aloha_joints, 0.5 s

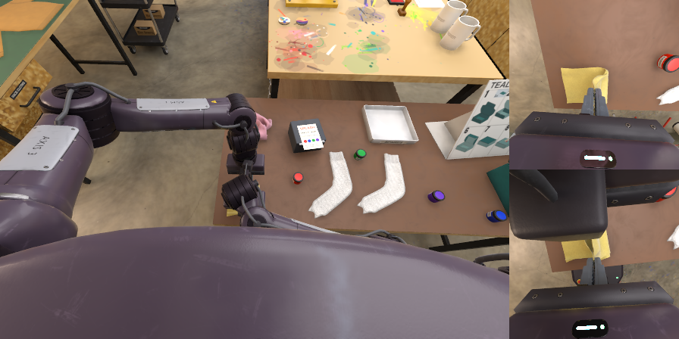R joints 15 13 -76 106 44 -101 32, 313 34 94, 16 -6 -99, 0 -100 6, 2. L joints 73 21 -101 90 -73 -9 -22, 399 38 93, -12 -6 -99, 0 -100 6, 2. Torso joints 827. Base. Camera 118 4 738, 45 2 -89, 5 -100 0
[1.270, 0.359, -1.759, 1.571, -1.267, -0.149, -0.381, 0.02, 0.263, 0.226, -1.330, 1.855, 0.775, -1.768, 0.554, 0.02, 0.827, 0.000, 0.000, 0.000]

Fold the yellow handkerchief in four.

[1.246, 0.439, -1.763, 1.599, -1.205, -0.153, -0.448, 0.01, 0.303, 0.157, -1.377, 1.754, 0.756, -1.784, 0.603, 0.04, 0.827, 0.000, 0.000, 0.000]
